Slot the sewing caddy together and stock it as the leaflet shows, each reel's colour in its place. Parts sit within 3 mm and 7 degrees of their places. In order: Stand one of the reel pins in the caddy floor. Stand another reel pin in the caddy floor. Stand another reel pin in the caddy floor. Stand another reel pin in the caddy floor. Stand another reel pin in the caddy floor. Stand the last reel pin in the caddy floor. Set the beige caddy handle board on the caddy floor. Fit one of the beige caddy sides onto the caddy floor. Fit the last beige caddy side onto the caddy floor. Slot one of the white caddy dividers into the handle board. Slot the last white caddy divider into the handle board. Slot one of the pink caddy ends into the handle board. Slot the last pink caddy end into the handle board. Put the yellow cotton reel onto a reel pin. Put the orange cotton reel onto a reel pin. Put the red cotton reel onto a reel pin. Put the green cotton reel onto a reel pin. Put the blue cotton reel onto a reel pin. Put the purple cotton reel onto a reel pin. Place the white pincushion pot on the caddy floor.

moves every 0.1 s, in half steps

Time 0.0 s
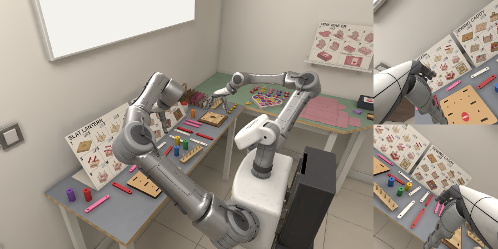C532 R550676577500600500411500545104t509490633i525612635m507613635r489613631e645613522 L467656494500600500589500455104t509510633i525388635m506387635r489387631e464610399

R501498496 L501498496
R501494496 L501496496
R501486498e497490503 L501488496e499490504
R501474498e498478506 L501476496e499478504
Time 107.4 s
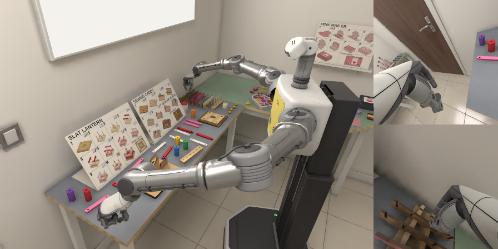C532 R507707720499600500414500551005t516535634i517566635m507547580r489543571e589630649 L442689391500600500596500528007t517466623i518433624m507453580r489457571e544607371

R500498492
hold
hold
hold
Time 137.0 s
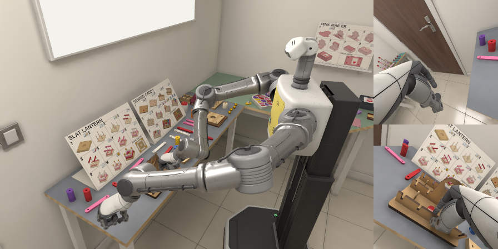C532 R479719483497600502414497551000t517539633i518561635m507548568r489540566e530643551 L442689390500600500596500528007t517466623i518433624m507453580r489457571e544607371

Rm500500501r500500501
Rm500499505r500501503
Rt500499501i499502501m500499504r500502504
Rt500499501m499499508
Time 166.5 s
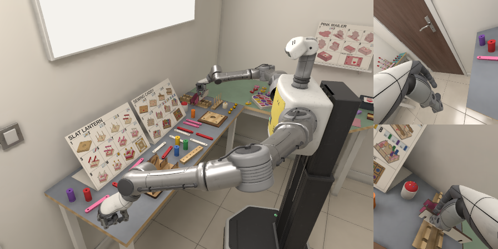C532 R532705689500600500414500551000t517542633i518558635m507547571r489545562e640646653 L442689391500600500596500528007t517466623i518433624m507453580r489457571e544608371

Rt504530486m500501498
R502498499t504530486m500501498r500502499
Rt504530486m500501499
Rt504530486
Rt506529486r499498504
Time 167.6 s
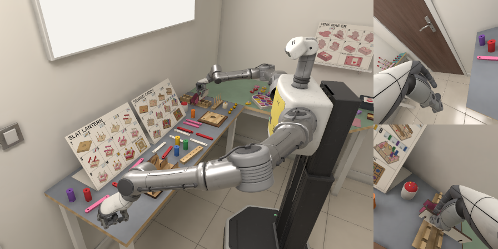C532 R531705689500600500414500551000t517543633i518558635m507548568r489541566e640646654 L442689391500600500596500528007t517466623i518433624m507453580r489457571e544608371

hold
hold
hold
R496490476500494500500
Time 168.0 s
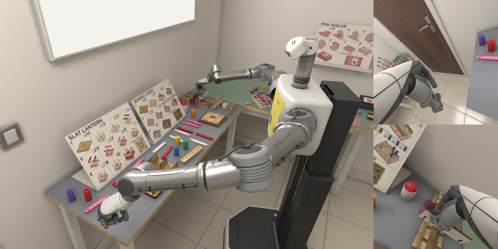C532 R531705689500600500414500550000t517543633i518558635m507548568r489539568e640646654 L442689391500600500596500528007t517466623i518433624m507453580r489457571e544608371

R489484449500488500500
R483484423499484502500
R480488406499480502500
R478490397500476500500e487502501
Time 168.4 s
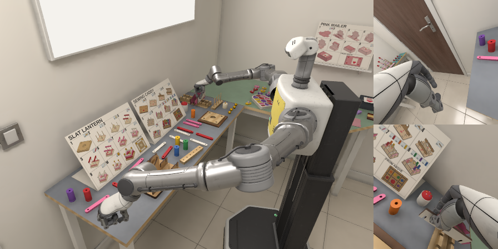C532 R527702671499600501408499538000t517543633i518558635m507548568r489539568e640646654 L442689391500600500596500528007t517466623i518433624m507453580r489457571e544608371

R476492394500474500500e481504501
R474494394499476502500e482514499
R474494394499476502500
R476496394498476501500
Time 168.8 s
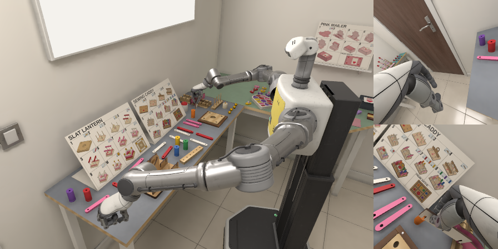C532 R521701648498600501402498521000t517543633i518558635m507548568r489539568e636648653 L442689391500600500596500528007t517466623i518433624m507453580r489457571e544608371

R476496394498476501500
R476496394499476502500
R476496394499474502500
R476496396499474502500
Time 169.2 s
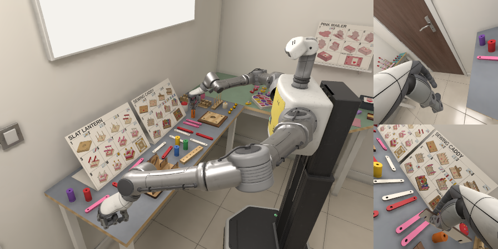C532 R515700625497600501400497502000t517543633i518558635m507548568r489539568e628654652 L442689391500600500596500528007t517466623i518433624m507453580r489457571e544608371

R476498394498476501500
R476498394498476501500
R476498396499476502500
R476498396499476502500
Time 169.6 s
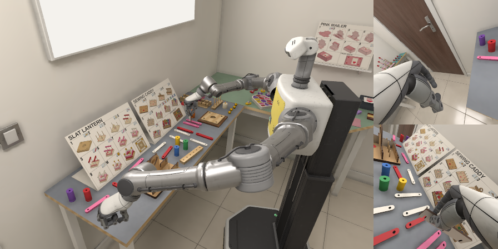C532 R510700605496600500401497486000t517543633i518558635m507548568r489539568e615661649 L442689391500600500596500528007t517466623i518433624m507453580r489457571e544608371

R474498396499476502500
R476498396499476502500
R476498394498476501500
R476498394498476501500
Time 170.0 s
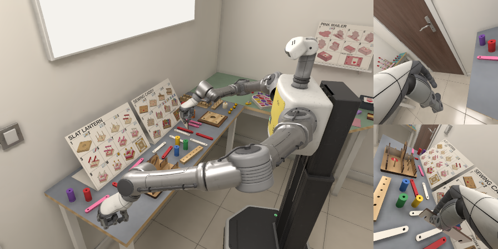C532 R504700582496600499405496469000t517543633i518558635m507548568r489539568e600669642 L442689391500600500596500528007t517466623i518433624m507453580r489457571e544608371

R476500396499476502500
R478500397499476502500
R477500399499476502500
R475500398499476502500
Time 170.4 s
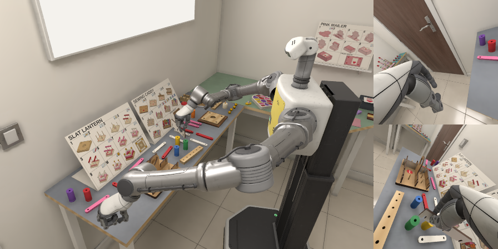C532 R498701559495600499412495452000t517543633i518558635m507548568r489539568e584674632 L442689390500600500596500528007t517466623i518433624m507453580r489457571e544608371

R476500396499476502500
R476500396499476502500
R478500397499476502500
R478502397499476502500
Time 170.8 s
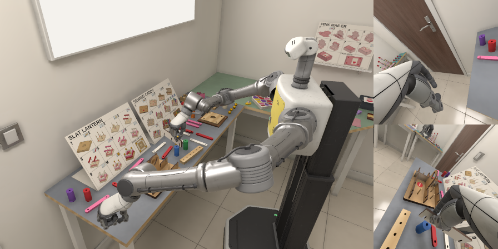C532 R491701533495600499424495435000t517543633i518558635m507548568r489539568e568676619 L442689390500600500596500528007t517466623i518433624m507453580r489457571e544608371

R476502396497476503500
R475502398497476503500
R477504401499476502500
R477506399499476502500
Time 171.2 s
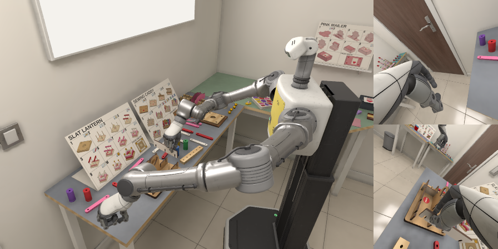C532 R485703510494600498438495422000t517543633i518558635m507548568r489539568e555675603 L442689390500600500596500528007t517466623i518433624m507453580r489457571e544607371

R478506405499478504500
R483510425497482503500
R489510447498488501500
R496506474
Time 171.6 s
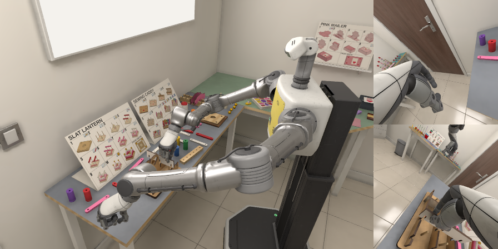C532 R481705495494600496447494415000t517543633i518558635m507548568r489539568e547674590 L442689390500600500596500528007t517466623i518433624m507453580r489457571e544607371

R500500494499498502500
hold
hold
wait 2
R503498505
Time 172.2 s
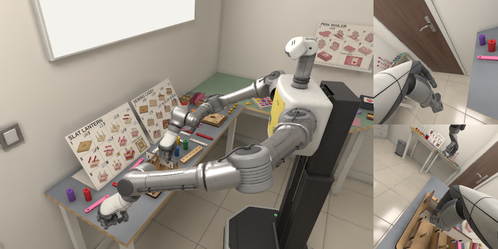C532 R481706495493600496448493415000t517543633i518558635m507548568r489539568e547674589 L442689390500600500596500528007t517466623i518433624m507453580r489457571e544607371

hold
hold
R501498502
hold
hold
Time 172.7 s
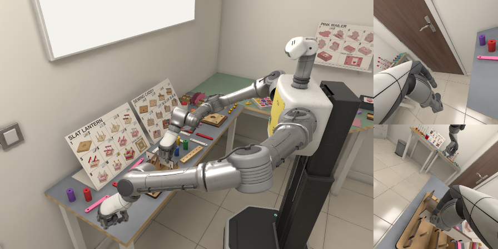C532 R481706495493600496448493415000t517543633i518558635m507548568r489539568e547674589 L442689390500600500596500528007t517466623i518433624m507453580r489457571e544607371

R502508501
R502520501
R504526501
R504528501
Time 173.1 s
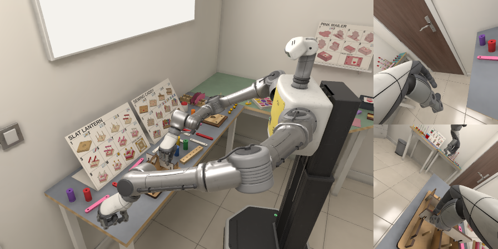C532 R481709495493600496448493415000t517543633i518558635m507548568r489539568e548676589 L442689390500600500596500528007t517466623i518433624m507453580r489457571e544607371

R504528501
R502526501
R501526502
R503524503
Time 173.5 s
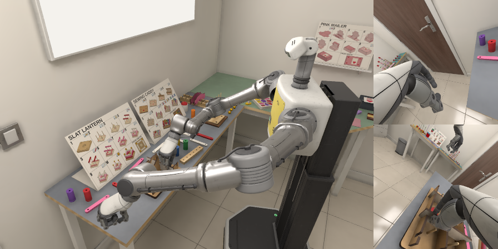C532 R481717495493600496448493415000t517543633i518558635m507548568r489539568e550679588 L442689390500600500596500528007t517466623i518433624m507453580r489457571e544607371

R504516501
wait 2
Rt505522490i504477489r500498502
Rt501508497i501492497r500499501
Rt500499500i500501500r500501499
